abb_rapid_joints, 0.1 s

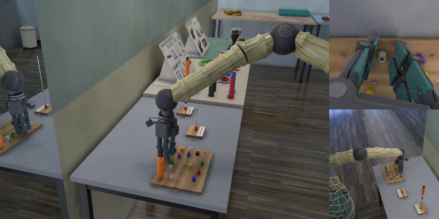R joints 109 5 43 68 -51 -60 45, 894 42 36, 0 0 -100, 0 -100 0, 28. Torso joints 548. Camera 319 961 744, 48 -76 -43, -84 -54 1
MoveAbsJ [109.0,4.5,43.5,68.3,-50.6,-60.2,44.8], vmax, fine, tool0;
g_MoveTo 27.9;
Set_torso [548.0];

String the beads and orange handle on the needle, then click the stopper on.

MoveAbsJ [108.2,4.7,43.9,68.2,-51.6,-60.0,45.2], vmax, fine, tool0;
Set_torso [549.1];
